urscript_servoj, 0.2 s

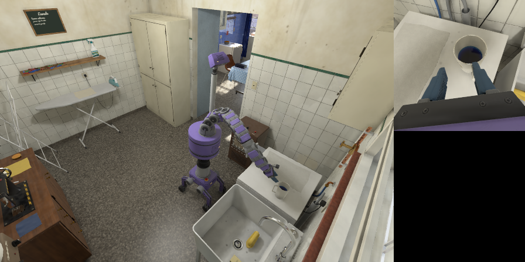R joints -20 20 27 14 29 11 95, 779 -41 1027, 62 33 -71, 46 -89 -1, 51. Torso joints 190. Base. Camera 875 -1148 2241, -51 59 -63, 76 65 1
servoj([-0.3541, 0.3495, 0.4758, 0.2489, 0.5014, 0.1857, 1.6656])
rq_move(115)
set_torso([0.190])
set_base([0.000, 0.000, 0.0000])

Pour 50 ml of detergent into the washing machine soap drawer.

servoj([-0.3548, 0.3469, 0.4744, 0.2528, 0.4987, 0.1807, 1.6655])
set_base([0.017, -0.020, -0.0004])
